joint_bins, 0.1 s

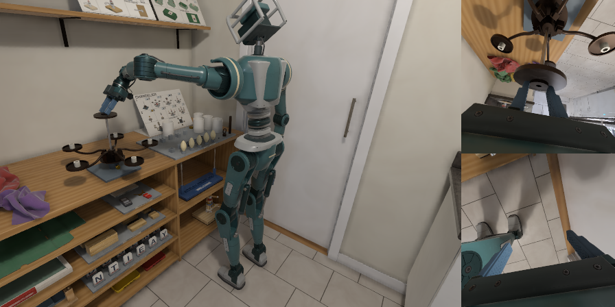R joints 1 27 -83 35 -156 10 60, 83 -329 482, 0 0 -100, 0 -100 0, 110. L joints 114 68 -124 89 -118 97 115, 447 576 1109, -8 66 -75, -99 -11 0, 35. Torso joints 499. Base. Camera -727 1040 1421, 60 -69 -41, -74 -67 5

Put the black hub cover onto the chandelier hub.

128 128 128 128 128 128 128 255 127 128 128 128 128 127 128 60 128 128 128 128
